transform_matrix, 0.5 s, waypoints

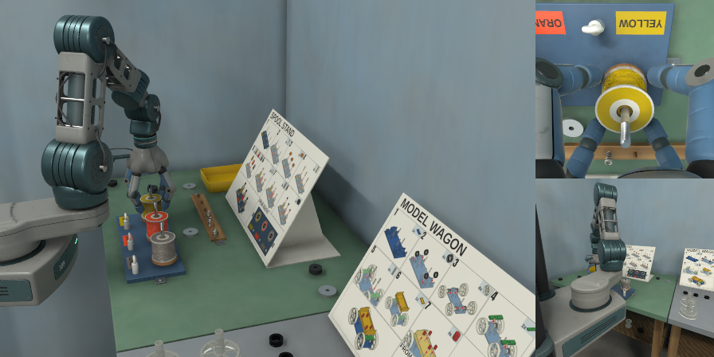R 315 327 871, 0 1 -100, 49 87 1, 69, tips 0 -44 157, 44 0 157, 0 44 158, -44 0 157. Base. Camera 579 -1131 1544, 3 92 -39, 100 -4 0
matrix: -0.870 0.494 0.003 0.315 0.494 0.870 0.008 0.327 0.001 0.009 -1.000 0.871; gripper: 0.069; thumb: 0.000 -0.044 0.157; index: 0.044 0.000 0.157; middle: 0.000 0.044 0.158; ring: -0.044 0.000 0.157
base: 0.000 0.000 0.000

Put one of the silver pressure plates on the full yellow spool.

matrix: -0.870 0.494 0.003 0.315 0.494 0.870 0.008 0.327 0.001 0.009 -1.000 0.946; thumb: 0.000 -0.045 0.157; index: 0.045 0.000 0.157; ring: -0.045 0.000 0.157
